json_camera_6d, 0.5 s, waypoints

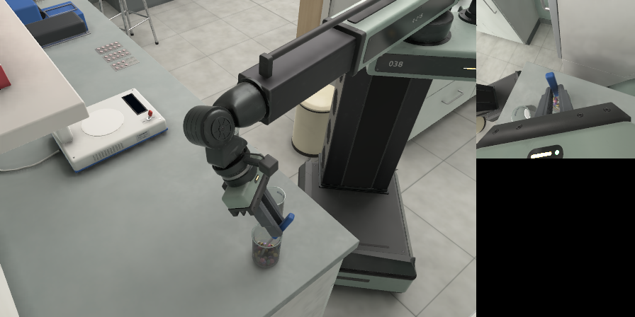R 75 132 758, 48 72 51, -35 68 -64, 15. Camera 767, -1 -69 -72
{"arm": {"position": [0.075, 0.132, 0.758], "rotation": [0.807, -0.132, -0.575, -0.346, 0.684, -0.642], "gripper": 0.015}}

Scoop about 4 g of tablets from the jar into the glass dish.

{"arm": {"position": [0.075, 0.134, 0.759], "rotation": [0.809, -0.128, -0.573, -0.347, 0.683, -0.643], "gripper": 0.000}}
